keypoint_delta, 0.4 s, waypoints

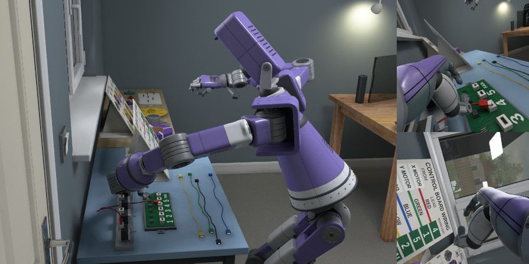R -7 506 2055, -70 59 40, -70 -48 -52, 13, tips 17 27 106, 17 67 108, 7 43 75, -10 40 66. L -172 780 1559, 38 84 38, 7 38 -92, 13, tips 17 -27 107, 18 -67 108, 7 -44 74, -10 -40 66. Base. Camera 843, 1 32 95, 100 -3 0

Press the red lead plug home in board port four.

R500500500503502502497498498t500500500i500500500m500500500r500500499 L494516528534488415538513411t500500500m500500500r500500500 B500500500
